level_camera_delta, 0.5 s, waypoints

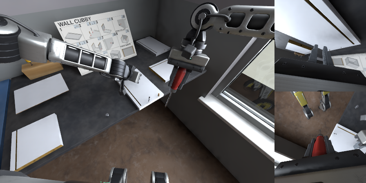R 143 300 282, -18 95 -27, -95 -9 31, 27. L -14 418 440, 29 77 57, -89 0 46, 17. Base. Head 5 50. Camera 1278, 0 77 64, 100 0 0

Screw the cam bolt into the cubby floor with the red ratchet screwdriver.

R429488530533419495490 L500499500 B500500500
